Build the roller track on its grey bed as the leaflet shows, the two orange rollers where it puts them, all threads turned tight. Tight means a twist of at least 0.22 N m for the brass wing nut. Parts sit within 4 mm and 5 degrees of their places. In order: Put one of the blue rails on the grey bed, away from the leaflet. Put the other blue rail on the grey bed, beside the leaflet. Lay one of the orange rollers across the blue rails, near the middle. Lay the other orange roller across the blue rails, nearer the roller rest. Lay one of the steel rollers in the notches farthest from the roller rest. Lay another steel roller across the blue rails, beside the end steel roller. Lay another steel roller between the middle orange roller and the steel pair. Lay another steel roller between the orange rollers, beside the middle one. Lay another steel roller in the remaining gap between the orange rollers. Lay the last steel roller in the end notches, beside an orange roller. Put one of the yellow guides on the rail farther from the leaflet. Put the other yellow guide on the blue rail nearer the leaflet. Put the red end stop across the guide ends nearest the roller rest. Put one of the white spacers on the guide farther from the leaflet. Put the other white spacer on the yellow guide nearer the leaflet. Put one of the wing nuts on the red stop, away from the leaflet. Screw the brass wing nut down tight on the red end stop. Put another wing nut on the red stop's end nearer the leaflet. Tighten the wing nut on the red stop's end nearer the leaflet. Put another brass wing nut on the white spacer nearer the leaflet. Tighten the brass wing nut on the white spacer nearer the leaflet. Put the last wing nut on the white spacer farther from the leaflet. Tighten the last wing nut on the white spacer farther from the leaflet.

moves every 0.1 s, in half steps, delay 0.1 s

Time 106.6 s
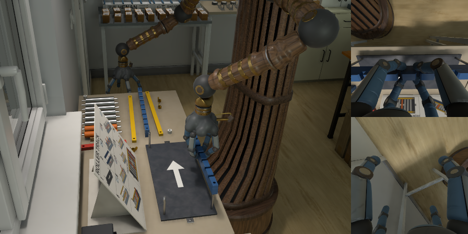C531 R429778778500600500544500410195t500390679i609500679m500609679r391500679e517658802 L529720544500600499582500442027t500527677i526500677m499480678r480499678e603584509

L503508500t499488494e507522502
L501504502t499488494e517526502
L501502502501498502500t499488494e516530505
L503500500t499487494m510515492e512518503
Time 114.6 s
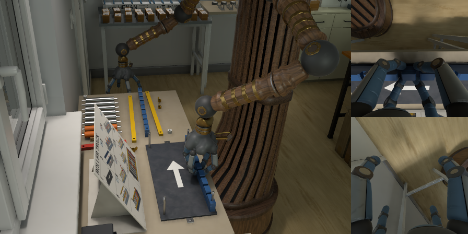C531 R429778778500600500544500410195t500390679i609500679m500609679r391500679e517659802 L529740544496600500582503442030t500528677i527501677m498478678r479498678e611608514

L503494500t500504500i504499500m501496500r496501500
L502482509t500508501i508499501m502488500r487502500
L497466520i506500501m502487500r486502500
L490452540t500503501i503500501m501491501r491501501
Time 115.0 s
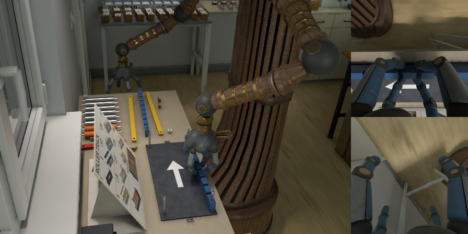C531 R429778778500600500544500410195t500390679i609500679m500609679r391500679e517659803 L529737545496600500582503442044t500535678i533500678m499471678r471499678e611607513

L486442564t500499501m500497501
L479438581i500500501
L476442587
L471450590e439506499
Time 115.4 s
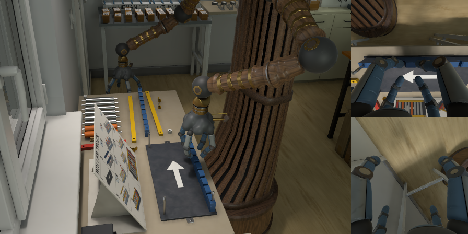C531 R429778778500600500544500410195t500390679i609500679m500609679r391500679e517659803 L524723561496600499582503442050t500535679i535500679m500465679r465500679e606605512

L466460594e428516502
L459470595502500499500
L455480595500500497500
L452488595
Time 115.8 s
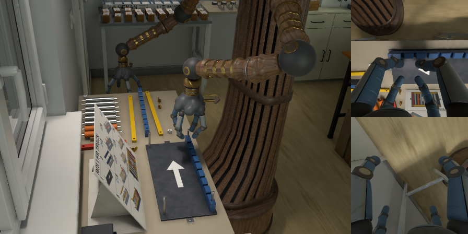C531 R429778778500600500544500410195t500390679i609500679m500609679r391500679e517658802 L517717579497600500582503443050t500535679i534500679m500465679r465500679e594609513

L449496595
L448500593502502499500
L447502591e397538544
L446506590e399536550
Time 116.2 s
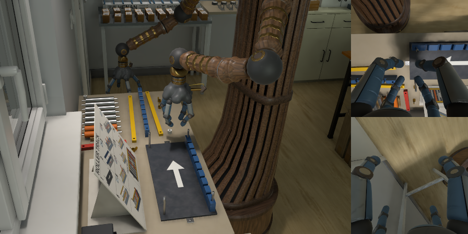C531 R429778778500600500544500410195t500390679i609500679m500609679r391500679e517658803 L505716600499600500581501442050t500535679i534500679m500465679r465500679e572619520

L446508590500500500500e404538556
L446508590e409538562
L446508590e413534567
L446510590e417530569
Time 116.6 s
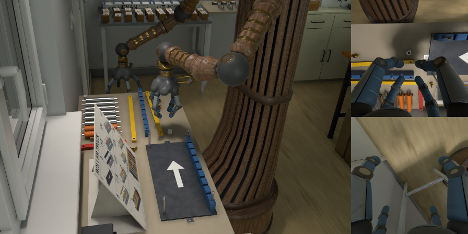C531 R428779778500600500544500410195t500390679i609500679m500609679r391500679e517658802 L493718619500600500581500442050t500535679i534500679m500465679r465500679e551627532

L446510590503502500500e422526573
L447512589e426524577
L446514587501500502500e430520579
L447518586
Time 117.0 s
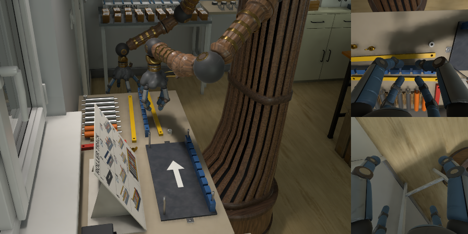C531 R428779778500600500544500410195t500390679i609500679m500609679r391500679e517658803 L480721639501600500581499441050t500535679i534500679m500465679r465500679e533633548

L449518585
L456518571
L466516554e463506556
L478516537
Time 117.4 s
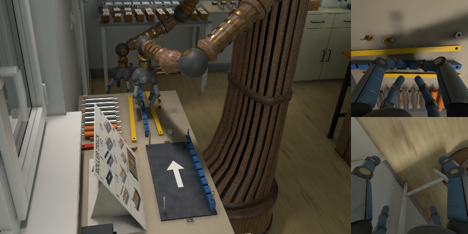C531 R428779778500600500544500410195t500390679i609500679m500609679r391500679e517658803 L469725656501600500581499442050t500535679i534500679m500465679r465500679e520637565

L484516525
L491514515501500502500
L498508504
hold
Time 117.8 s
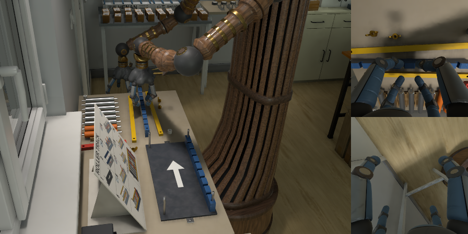C531 R429778778500600500544500410195t500390679i609500679m500609679r391500679e518659803 L466729662500600500581500442050t500535679i534500679m500465679r465500679e517638572

hold
hold
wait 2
L502498496
hold
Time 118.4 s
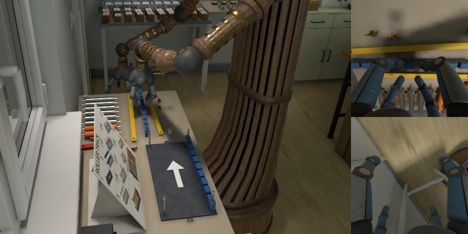C531 R429779778500600500544500410195t500390679i609500679m500609679r391500679e518659803 L466729661500600500581500442050t500535679i534500679m500465679r465500679e517638572

hold
hold
L502516499i499500500
L503532498t500496499i494500498m500505498r505500498
